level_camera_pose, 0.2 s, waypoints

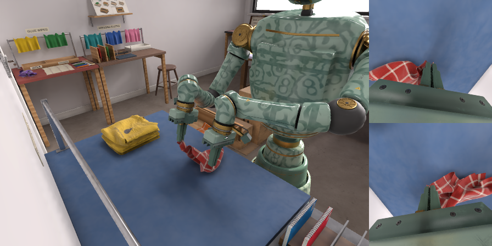R -37 494 738, -18 96 -20, 77 26 58, 2. L 75 496 588, -23 96 -12, -74 -26 -62, 2. Base. Camera 1376, -2 50 87, 100 4 0
R491623434482596480577526558002 L519624397477596488426474438002 B500500500

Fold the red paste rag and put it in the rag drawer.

R489617433476594477575533557000 L520617394472594483427468440000
